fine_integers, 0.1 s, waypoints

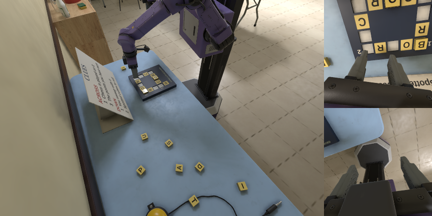R 340 -119 246, 0 0 -100, 0 -100 0, 94. L 544 162 80, 0 0 -100, 15 99 0, 44. Base. Camera 605 883 673, -16 -58 -80, -94 34 -5
34045,-11893,24572,-31413,-15,27,9400,54437,16223,7986,2405,31321,39,4375,0,0,0

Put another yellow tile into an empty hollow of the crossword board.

33838,-11879,24661,-31416,-18,-9,9400,54252,16256,8081,2400,31300,36,4375,1950,1,13
